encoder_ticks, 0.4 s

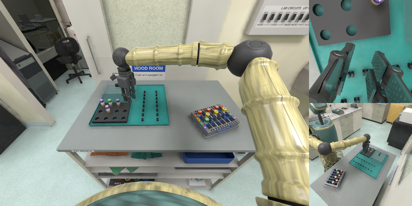R joints 109 3 81 92 109 82 10, 635 259 121, 0 0 -100, 97 -25 0, 29. Torso joints 558. Head 11 42. Camera 133 15 553, 73 14 -66, 19 -98 0
3283,2082,2973,3089,3285,2986,2166,29,558,2170,2521

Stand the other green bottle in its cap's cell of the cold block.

3270,1956,2976,2936,3289,2994,2143,29,558,2171,2521
